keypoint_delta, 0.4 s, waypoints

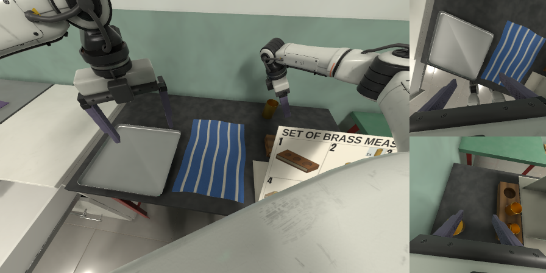R 356 435 508, 50 86 -8, -14 -1 -99, 87. L -162 298 258, 0 100 0, 93 0 38, 128. Base. Camera 557, 0 79 62, 100 0 0

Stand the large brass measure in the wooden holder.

R478492557473497540532500531 L500500500500500500500500500 B500500500
